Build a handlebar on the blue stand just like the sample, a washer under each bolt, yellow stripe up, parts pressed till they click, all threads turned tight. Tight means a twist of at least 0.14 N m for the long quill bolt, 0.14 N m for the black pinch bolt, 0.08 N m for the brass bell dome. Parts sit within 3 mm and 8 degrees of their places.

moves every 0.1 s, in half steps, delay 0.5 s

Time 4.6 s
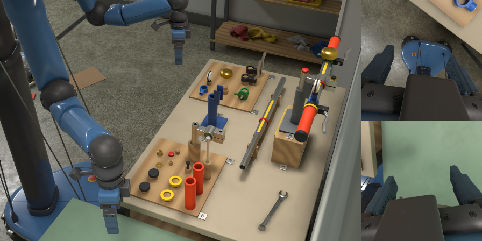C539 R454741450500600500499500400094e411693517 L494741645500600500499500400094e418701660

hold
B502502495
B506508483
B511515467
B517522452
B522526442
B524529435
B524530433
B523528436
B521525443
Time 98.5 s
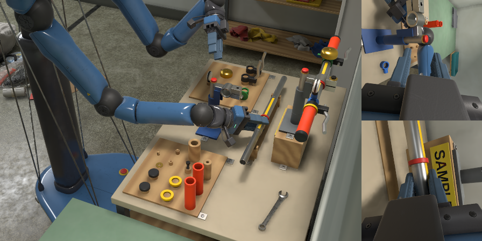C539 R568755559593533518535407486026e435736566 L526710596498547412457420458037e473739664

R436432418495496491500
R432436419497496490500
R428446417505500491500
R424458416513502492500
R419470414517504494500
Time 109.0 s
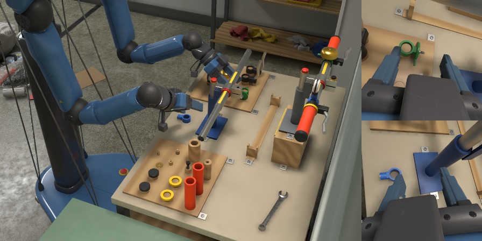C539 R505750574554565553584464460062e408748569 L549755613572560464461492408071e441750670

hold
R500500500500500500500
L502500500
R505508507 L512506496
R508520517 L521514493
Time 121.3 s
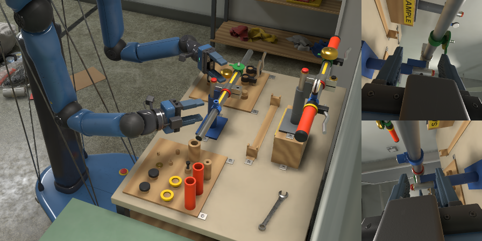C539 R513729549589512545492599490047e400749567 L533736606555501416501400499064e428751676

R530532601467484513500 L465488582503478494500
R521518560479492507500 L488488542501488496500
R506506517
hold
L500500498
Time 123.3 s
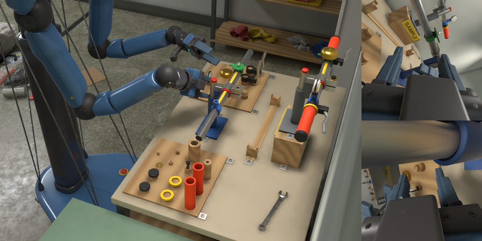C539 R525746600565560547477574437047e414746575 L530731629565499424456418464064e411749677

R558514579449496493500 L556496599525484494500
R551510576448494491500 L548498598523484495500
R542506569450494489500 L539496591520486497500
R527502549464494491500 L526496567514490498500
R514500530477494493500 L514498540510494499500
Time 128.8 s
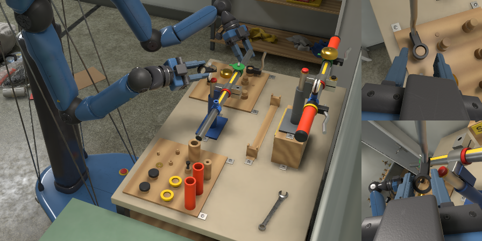C539 R516711575589512544527564428032e402749572 L563753658543571444421499439047e465743681

R478512374527520492500
R480520376529518492500
R487532381533516493500
R500546399542508496500
R513556423544498498500
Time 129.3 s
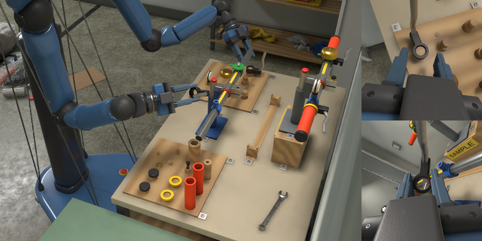C539 R509710541596496528520577440032e397750569 L563753658543571444421499439047e465743681

R520550457536494499500
R518536483524494501500
R510516497512496502500
R500504502
hold
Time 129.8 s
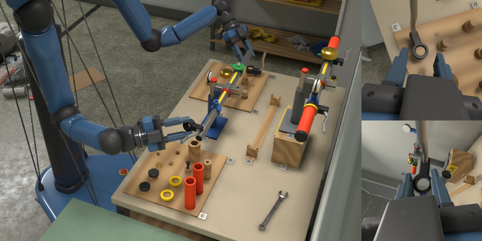C539 R505717509598484512519591464032e399749562 L563753658543571444421499439047e465743681

hold
L505508491
L512518484500502500500
L517526477
R500498500 L519528477502502498500
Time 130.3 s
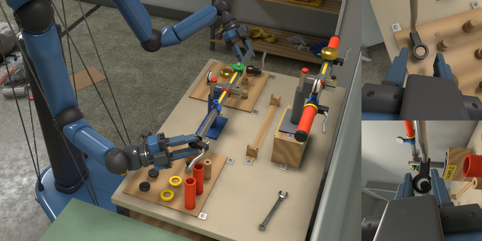C539 R508725503598482512520597484032e401747558 L563753658543571444421499439047e465743681

L514522482
L507512489500500500500
hold
L500500500
L500500502500500500460
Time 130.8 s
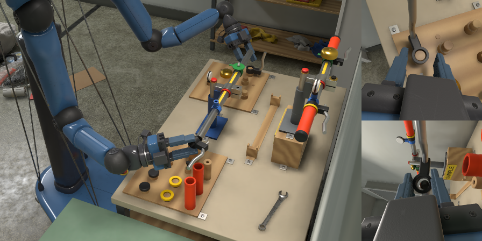C539 R508726504598482512520597484032e401748558 L565756656542571443420499440047e466743680

L500500502500500500460
L500498500500500500460
L500498500500500500460
hold
hold
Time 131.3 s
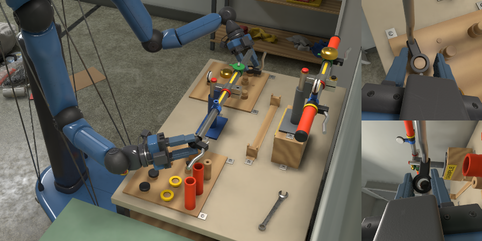C539 R508725504598482512520597484032e401748558 L568760652542571443420500440047e467743679

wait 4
L498498500
hold
hold
hold
L500492500
L500482500
L500468498498500500500
L499458496494500499500
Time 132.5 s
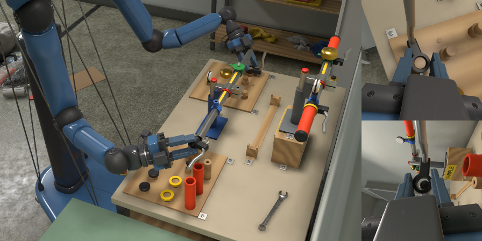C539 R508725504598482512520597484032e401748558 L568760652542571443420500440033e467743679

L498454488480496499500
L497456480464494499500
L494458475448492501500
L494458471436490503500
L494458473430490508500
L494456475429490510500
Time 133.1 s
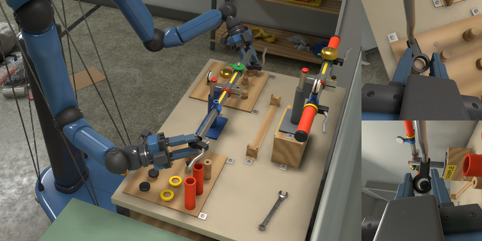C539 R508725504598482512520597483032e401748558 L568754652542570442420499440033e469742679

L493456479431490514500
L491458481432492516500
L490460483432496518500
L492460485432498520500
L492462485434500521500
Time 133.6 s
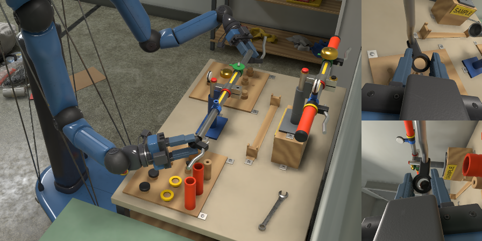C539 R508725504598482512520597483032e401748558 L567742645546535419426465443033e463744681

L492466485441502522500
L492474489456502516500
L495484493473502510500
L497492496486502504500
hold
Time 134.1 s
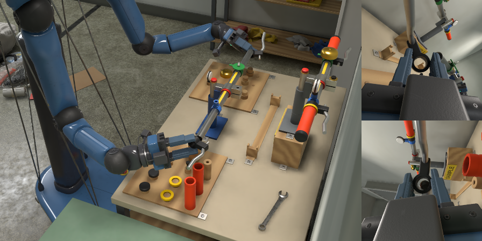C539 R508725504598482512520597484032e401748558 L565731640550487414439425476033e456747679

hold
hold
R501500508 L495500493
R504502516 L492500487500500498500
R504502516500500498500 L494500487
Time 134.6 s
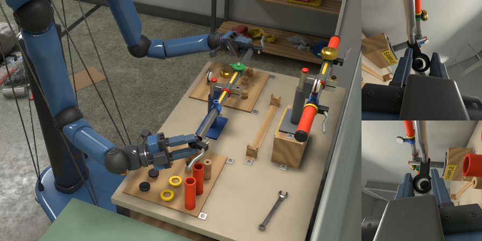C539 R508725503598482512520597484032e401748558 L563725637552464423450413506033e453748677

R504500512 L497498490
R506500503 L503498494
R510498499 L507500495500502500500
R510498497500498500500 L509500495
R508500497500496500500 L507498495500504500500
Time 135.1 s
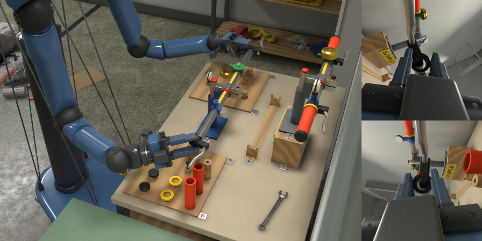C539 R509726506598482512520597483032e401748559 L562726635552464423450414506033e452748677

R506500501500490500500 L505498493500512500500
R508500503500482500500 L505498491500518500500
R509500505500480500500 L503500490500520500500
R507500507498484500500 L501500490500516500500
R505500505498492502500 L499498492500510500500
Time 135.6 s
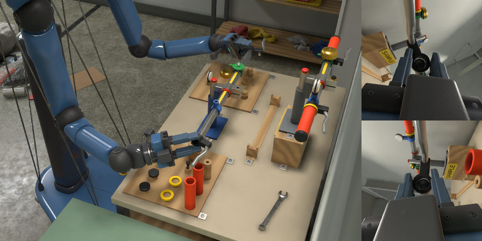C539 R511726506597481514521596484032e402748559 L563726633551464422450414507033e453748677

R502500502500496502500
hold
hold
R503500504500498500500 L500500498500502500500
R503500506500494500500 L499500496500506500500
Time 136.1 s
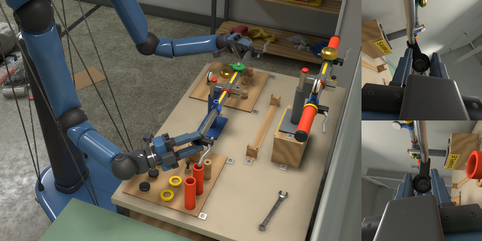C539 R512726508594481528523596486032e406745553 L564725631538464415451414515033e461745677

R506500511500488500500 L496500488500512500500
R508500517500486500500 L495498480500514500500
R512500529500490500500 L490498471500512500500
R516498542 L484498460
R519500552 L479498448
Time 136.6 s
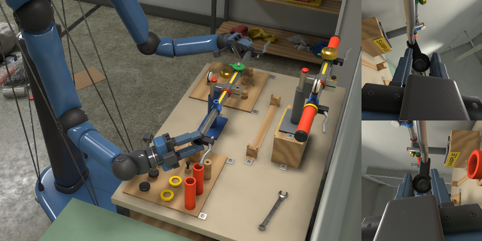C539 R512726508593482531523597488032e407745552 L563726631536464414452414516033e462745678

R522500557 L476498441
R522500559 L475500439
R522500559 L476498441
R522500555 L476498445
R521500552 L479498450
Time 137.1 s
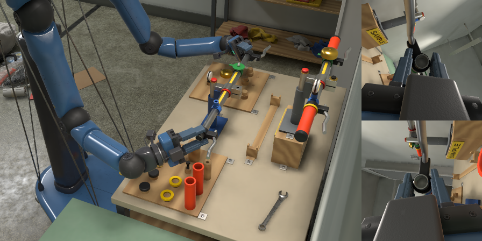C539 R516726516591482538524597490032e409744552 L561725623528464411453414520033e465744676

R518500544 L483498462
R513500537 L486498472
R510500529 L491498479
R510500525 L494498485
R510500527 L494498485
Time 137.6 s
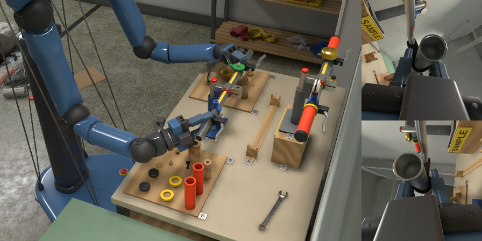C539 R522726531591482538524597490032e407747559 L554725608528464411453414520033e458746672

R510502529 L492498483
hold
L491498481
R510502527 L491498477
R510502525 L488498473
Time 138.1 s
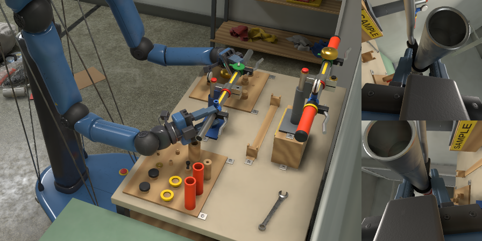C539 R524726537591481536524596489032e407747563 L552725602530464412453414520033e456747670

L488498473
L488498473
hold
hold
R504502512 L494498489
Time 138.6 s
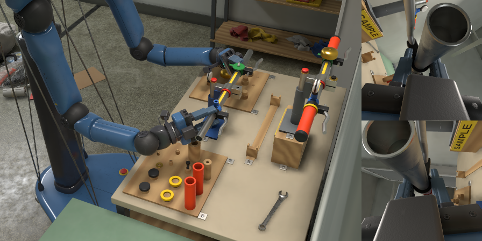C539 R524726537591481536524596489032e406747563 L551726602530464412453414519033e455747670

R498502500 L500498500
R497502496 L501498504
hold
hold
R497502494498498500510 L501498504500502500510
R497502494498498500506 L501498504500502500507
